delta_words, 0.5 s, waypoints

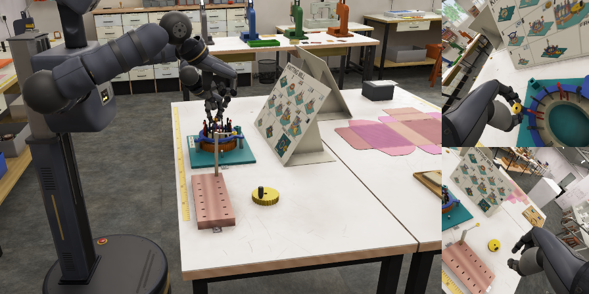R -13 310 949, 0 100 0, 92 0 39, 4, tips 15 33 125, 16 61 125, 6 43 74, -10 40 66, -21 39 59. L -44 543 1469, 0 100 0, -69 0 -72, 18, tips 15 -31 124, 23 -63 125, 6 -64 125, -10 -43 56, -22 -42 51. Base. Camera 629, -1 41 91, 100 3 0

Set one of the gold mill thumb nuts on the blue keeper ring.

R right 0 open 1t500499500i499500500m500500500r500501499l500500499 L down 6 close 15t501490497i499505499m500504498r500500500l501500500 B500500500
